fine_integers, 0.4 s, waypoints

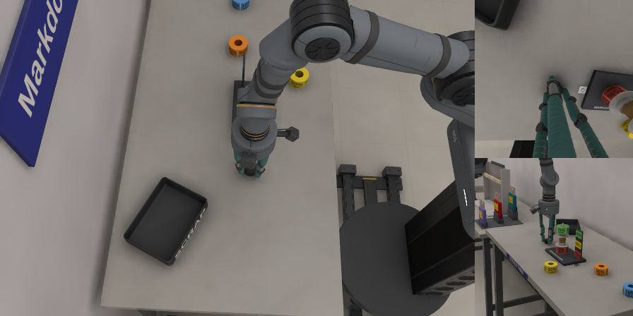R 552 -59 841, 0 0 -100, 78 -63 0, 34. Camera 580 433 1902, 1 -44 -90, -100 -5 2
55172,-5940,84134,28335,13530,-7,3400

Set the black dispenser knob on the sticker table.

55187,-5933,83882,28332,13528,2,2479
